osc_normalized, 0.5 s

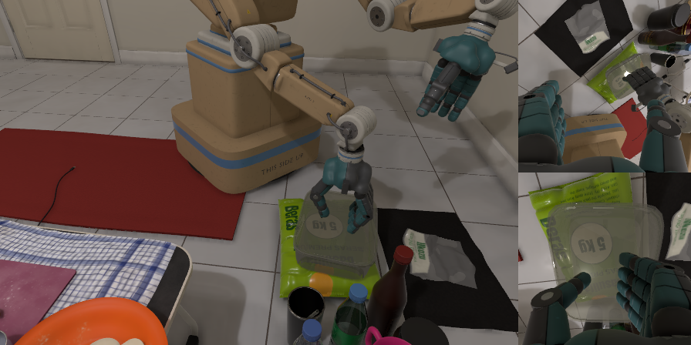R 645 -135 175, -1 -1 -100, 80 60 -1, 50, tips 0 -40 180, 43 36 183, 14 36 183, -14 36 183, -43 36 183. L 684 134 427, -11 -34 -93, 22 -93 31, 156, tips 0 97 180, 43 -93 183, 14 -93 183, -14 -93 183, -43 -93 183. Camera 1068 -721 788, -66 49 -57, 60 80 0

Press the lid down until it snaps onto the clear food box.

[-0.006, 0.001, -0.043, 0.000, 0.004, 0.000, 0.36, 0.000, 0.000, 0.000, 0.000, 0.000, 0.000, 0.000, 0.000, 0.000, 0.000, 0.000, 0.000, 0.000, 0.000, 0.000, -0.001, -0.001, 0.003, 0.000, 0.000, 0.000, -1.00, 0.000, 0.000, 0.000, 0.000, 0.000, 0.000, 0.000, 0.000, 0.000, 0.000, 0.000, 0.000, 0.000, 0.000, 0.000]
